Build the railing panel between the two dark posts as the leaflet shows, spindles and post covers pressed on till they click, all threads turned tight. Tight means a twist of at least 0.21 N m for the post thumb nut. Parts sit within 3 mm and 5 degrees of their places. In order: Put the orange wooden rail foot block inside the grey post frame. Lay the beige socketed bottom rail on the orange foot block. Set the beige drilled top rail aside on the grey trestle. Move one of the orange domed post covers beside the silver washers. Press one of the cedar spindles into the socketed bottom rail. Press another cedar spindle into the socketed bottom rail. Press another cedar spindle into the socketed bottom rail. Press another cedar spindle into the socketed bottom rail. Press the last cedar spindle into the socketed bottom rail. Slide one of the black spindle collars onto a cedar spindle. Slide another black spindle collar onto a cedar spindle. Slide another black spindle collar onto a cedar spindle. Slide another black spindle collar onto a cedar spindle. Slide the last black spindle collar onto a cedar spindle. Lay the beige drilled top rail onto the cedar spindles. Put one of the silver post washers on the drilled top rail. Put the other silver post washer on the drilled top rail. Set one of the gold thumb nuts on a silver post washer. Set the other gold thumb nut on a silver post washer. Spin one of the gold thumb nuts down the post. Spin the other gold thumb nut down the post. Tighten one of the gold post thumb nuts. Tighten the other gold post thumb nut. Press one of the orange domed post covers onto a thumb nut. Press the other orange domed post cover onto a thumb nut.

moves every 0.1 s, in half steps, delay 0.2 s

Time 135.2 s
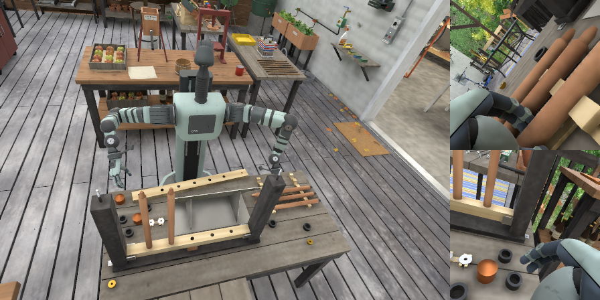C543 R414748440548587492483500401065t513500604i520578605m505578605r492534555e379721531 L619787472506597476475524594023t512479605i521444606m505444606r492466556e617683512

Lt503473490i498514495m499513494
hold
Lt503474490m499513495r500500498
Lr500500498
Lr500500498
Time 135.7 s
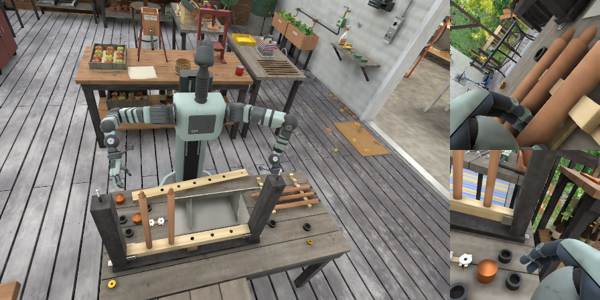C543 R414748440548587492483500401065t513500604i520578605m505578605r492534555e379721531 L619787472506597476475524594019t513477604i520445605m505445605r492466553e617684512

L499496503
L499488503i498514496r500500498
L498474501
L499452498
L498432496499500503500r500499498
L494412492498500505500
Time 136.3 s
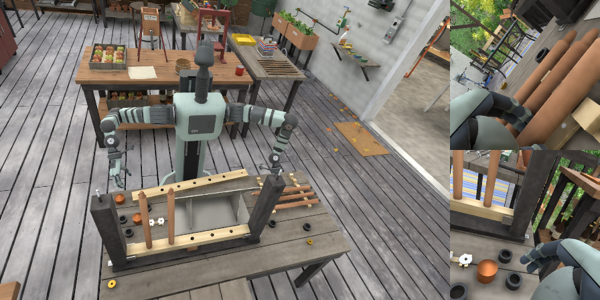C543 R414748440548587492483500401065t513500604i520578605m505578605r492534555e379721531 L619785473506597476475524594019t513477604i520445605m505445605r492466550e616681511

L489400487498500510500
L487390482495498513500
L484384477493498517500r499499499
L481382469493498521500
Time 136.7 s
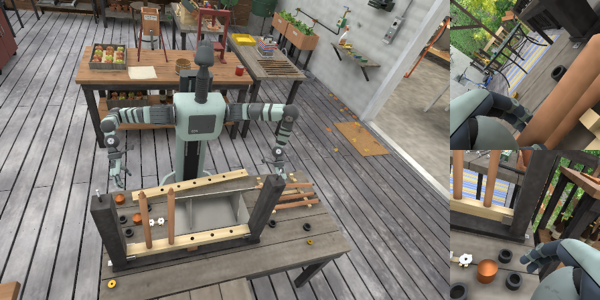C543 R414748440548587492483500401065t513500604i520578605m505578605r492534555e379721531 L618771471503597476475524594019t513477604i520445605m505445605r492465548e610665509

L479382466493498521500
L479384461493498521500
L477386458493498523500
L475388454493498523500
